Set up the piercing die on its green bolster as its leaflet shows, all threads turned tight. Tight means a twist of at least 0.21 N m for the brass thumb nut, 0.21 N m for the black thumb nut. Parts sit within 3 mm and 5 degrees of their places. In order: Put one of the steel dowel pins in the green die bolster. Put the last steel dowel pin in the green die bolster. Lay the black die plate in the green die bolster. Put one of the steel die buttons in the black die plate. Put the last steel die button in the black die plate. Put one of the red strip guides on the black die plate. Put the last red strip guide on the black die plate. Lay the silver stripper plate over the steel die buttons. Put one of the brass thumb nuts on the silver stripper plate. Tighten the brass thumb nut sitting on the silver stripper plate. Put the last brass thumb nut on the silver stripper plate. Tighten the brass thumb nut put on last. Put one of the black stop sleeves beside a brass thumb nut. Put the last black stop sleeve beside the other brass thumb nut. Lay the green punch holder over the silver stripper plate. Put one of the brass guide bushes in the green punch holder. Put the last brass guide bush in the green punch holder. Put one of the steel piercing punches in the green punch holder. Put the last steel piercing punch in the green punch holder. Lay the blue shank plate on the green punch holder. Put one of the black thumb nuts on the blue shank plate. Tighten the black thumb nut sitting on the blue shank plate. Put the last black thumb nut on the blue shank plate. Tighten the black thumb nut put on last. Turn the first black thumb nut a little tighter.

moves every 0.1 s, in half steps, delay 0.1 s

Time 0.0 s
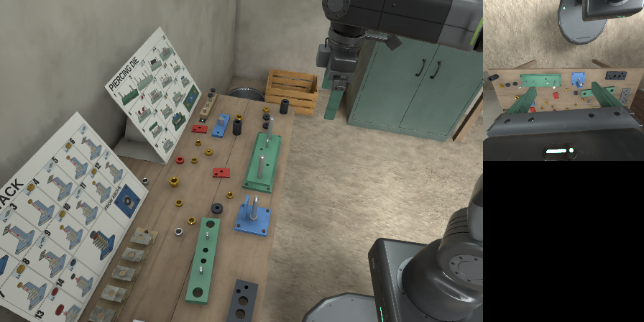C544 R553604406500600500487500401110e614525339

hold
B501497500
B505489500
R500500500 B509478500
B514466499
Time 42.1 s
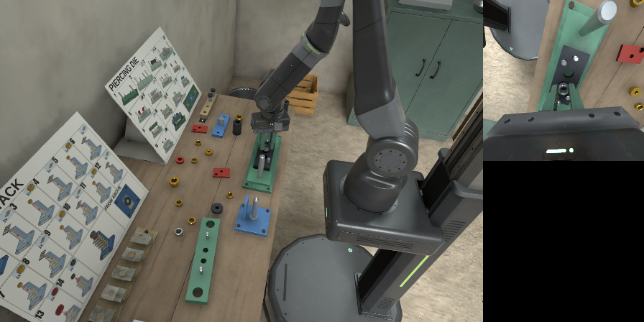C544 R530682453500600500402500480021e553538425

R502510499
R502510499
R500508500
R502508499
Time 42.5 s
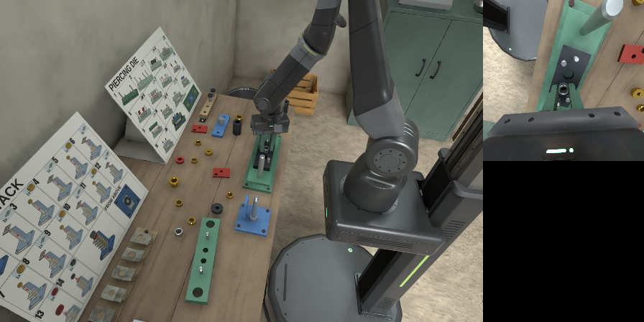C544 R530685453500600499402499480021e551540426

hold
hold
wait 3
R501500497
hold
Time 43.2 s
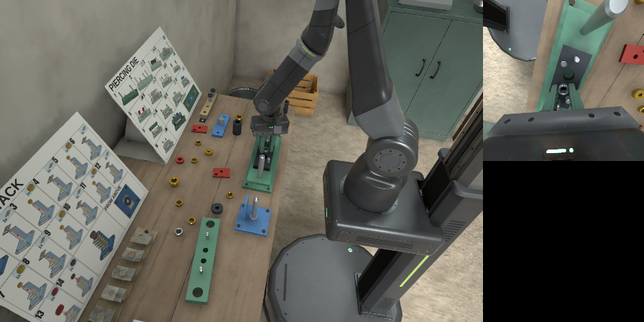C544 R530686453500600499402499480021e550540427

hold
hold
R502500499500500500510
R502500499500500500508
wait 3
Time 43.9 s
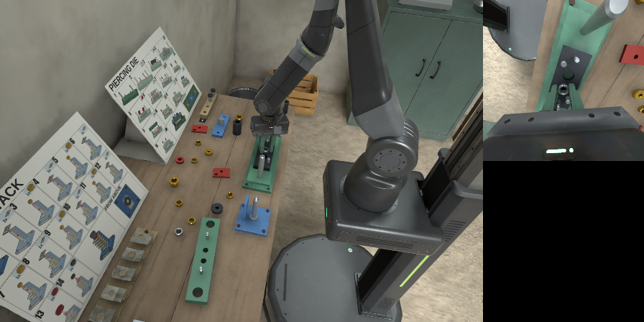C544 R530686453500600500402500480021e550540427

hold
R501496497
R500482496
R495466492
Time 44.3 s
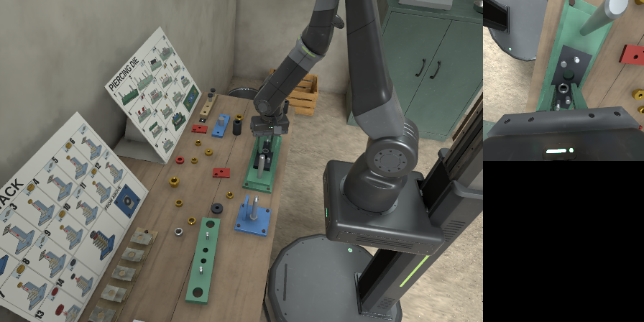C544 R530686453500600500402500480029e550540427

R480458472
R463460453500500500503
R447476432
R438492421
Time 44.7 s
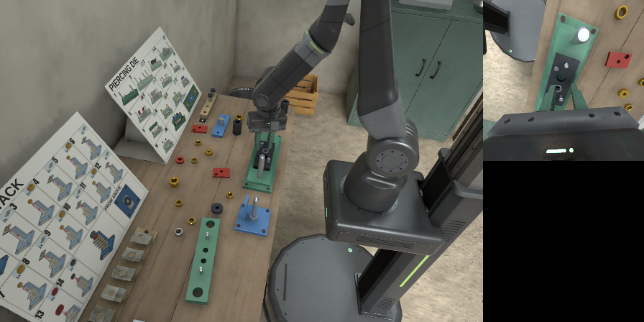C544 R525678447500600500402500480029e556536420

R434500414
R434504414
R434506414
R433506417
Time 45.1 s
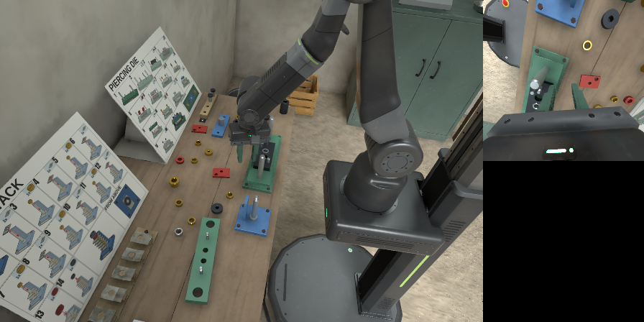C544 R511677429500600500402500480032e551537410

R433506417
R433506417
R434504414
R434504414
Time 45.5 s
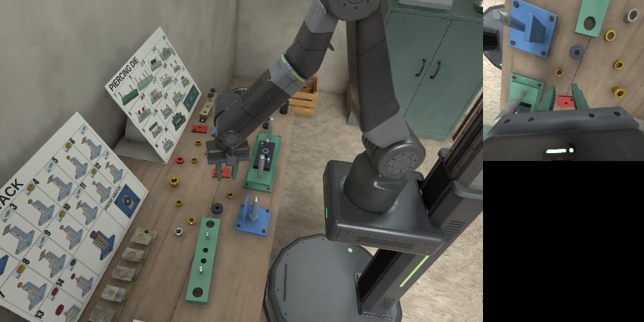C544 R497678411500600500402500480032e545541400

R435504416
R436504417
R433504417
R437508419
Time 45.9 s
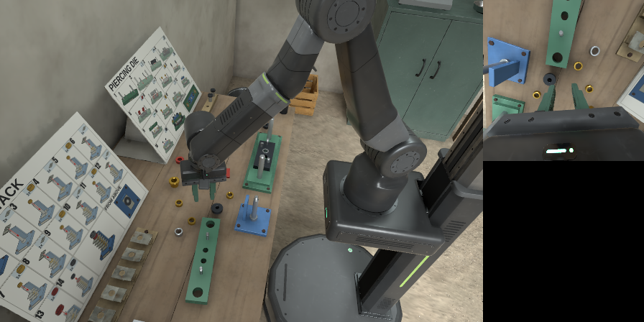C544 R482679393500600500402500480032e538547390

R445520428
R457530444
R474536467
R490532488
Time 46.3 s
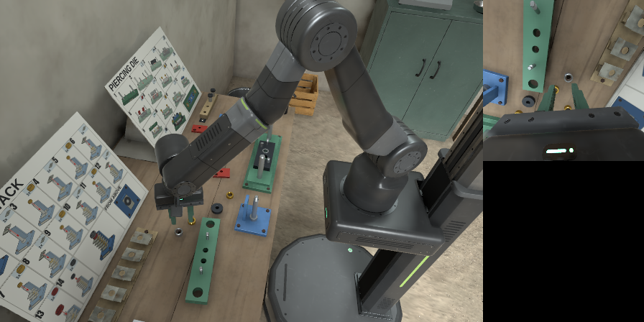C544 R470684377500600500402500480032e531555381

R499518498
hold
hold
hold
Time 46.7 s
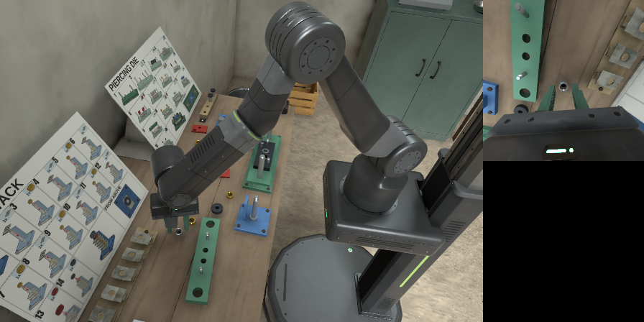C544 R468688375500600500402500480032e528558379

hold
R502498503
hold
R502498503
hold
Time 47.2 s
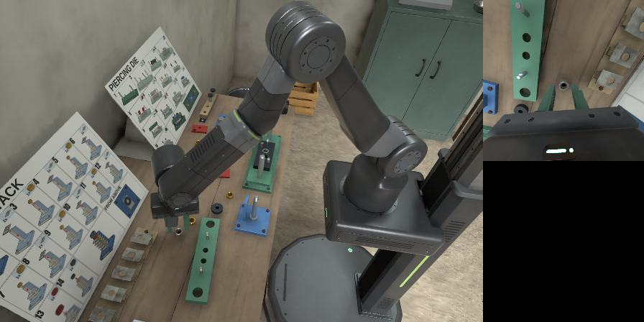C544 R468688376500600500402500480032e528558380

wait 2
R501502502500498500500
R501508502
R501516502
R501518502
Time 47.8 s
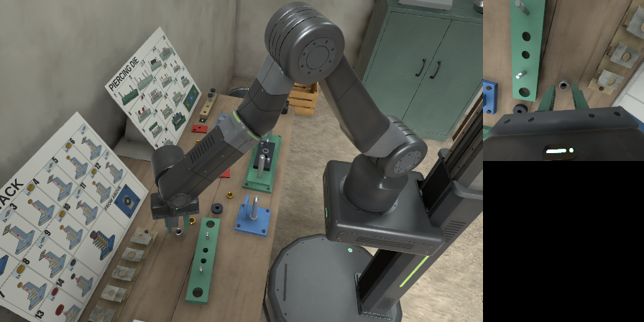C544 R468689376500600500402500479032e527559380

R501516502
R503510501
R503504501
hold
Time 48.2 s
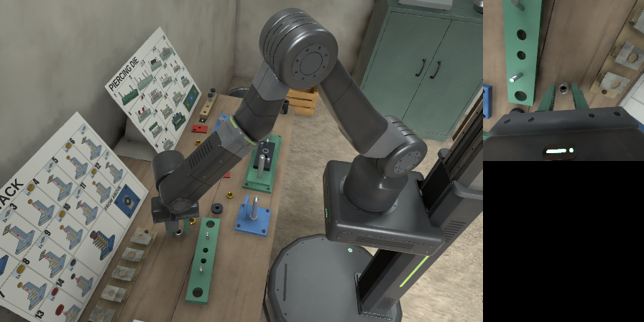C544 R468693376500600500402500479032e525561379

R501500502500500500480
hold
hold
hold
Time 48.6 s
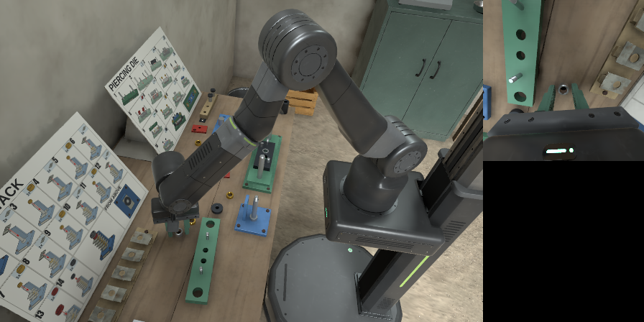C544 R468693376500600500402500479032e525561379

hold
hold
R503496501
R503490501
R502482503
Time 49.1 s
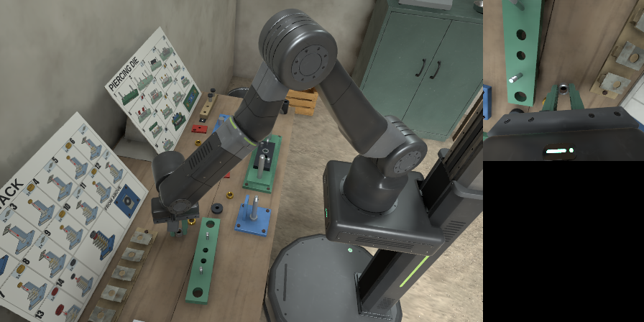C544 R468693376500600500402500479021e525561379

R508462516
R520446535
R534452561
R547472582
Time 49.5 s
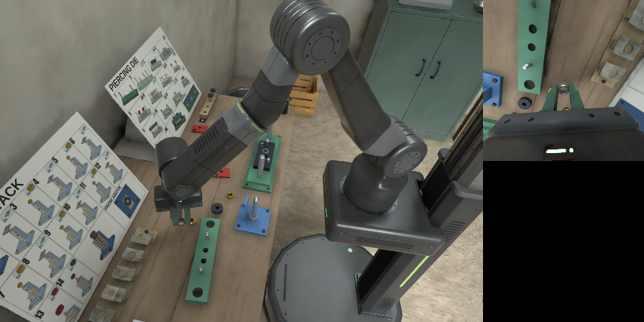C544 R471685381500600499402500479021e529556382

R552484590
R558486591
R562484591
R565484587
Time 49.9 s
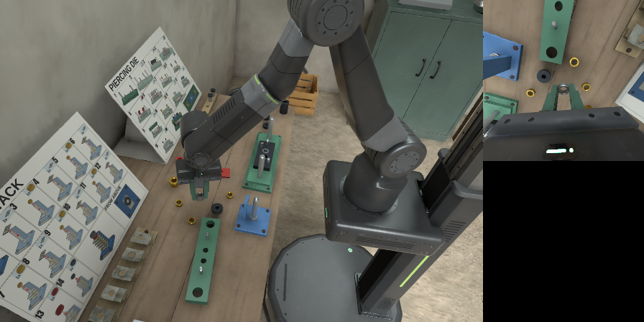C544 R482681400500600499402500479021e536548392

R568486585
R571486583
R572484580
R575484578
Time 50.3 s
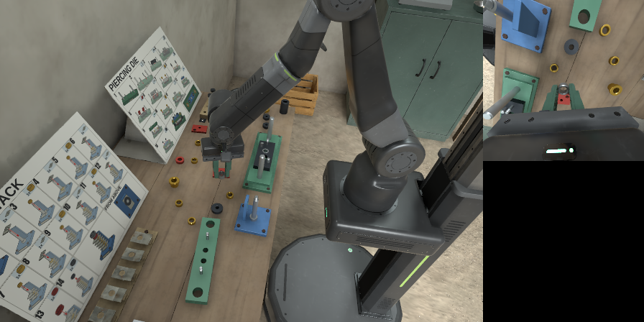C544 R497678418500600499402499479021e543542403

R578486574
R581486572
R583486568
R581490565
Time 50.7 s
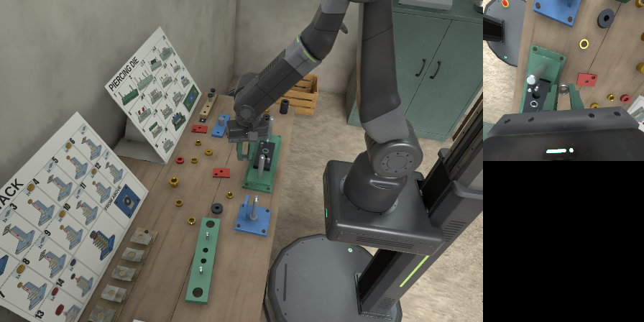C544 R513675434500600499402499479021e553537411

R572510554
R557530542
R534538524502502499500
R514536508
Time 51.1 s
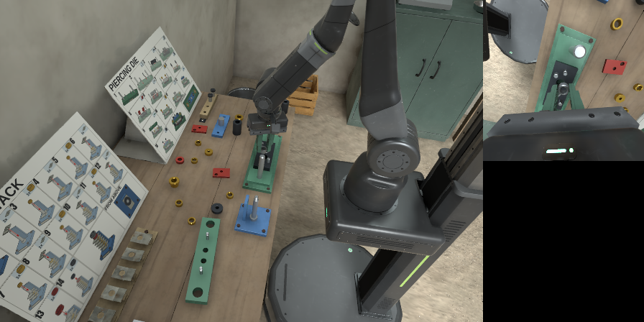C544 R527678445500600499402500479021e557535419

R504522500
hold
hold
hold
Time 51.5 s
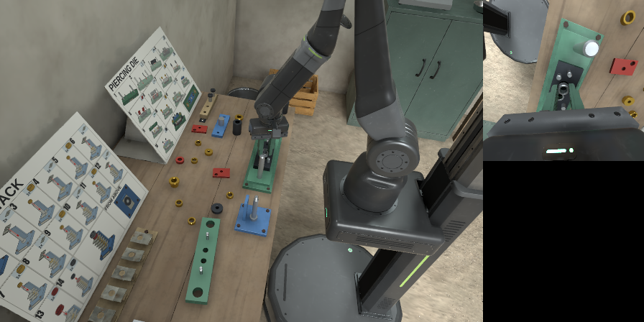C544 R528682445500600500402500480021e552538421

hold
hold
R499500498
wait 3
R502500499
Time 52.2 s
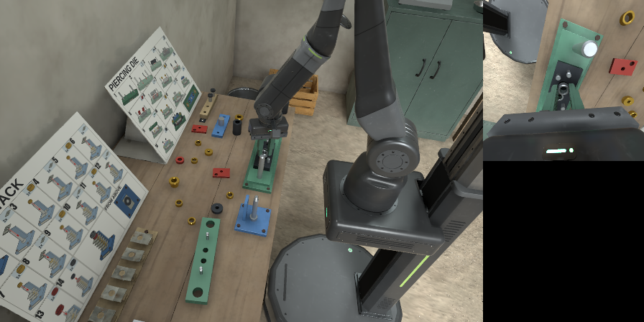C544 R528683445500600500402500480021e552538421

R502504499
R503508501
R501510502
R500510500
R502508499
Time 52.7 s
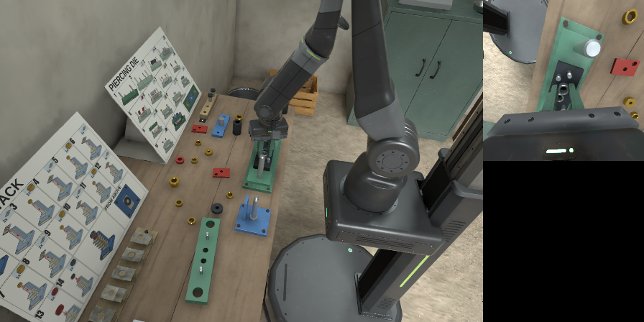C544 R528684446500600500402500480021e551539421

R502506499
hold
hold
R502498499500500500510
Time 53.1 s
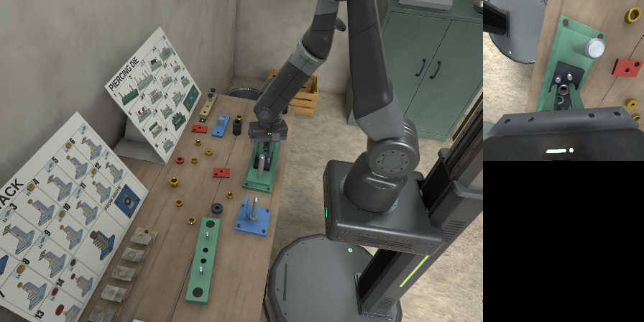C544 R528686445500600500402500480021e549540422

R502498499500500500508
hold
hold
hold
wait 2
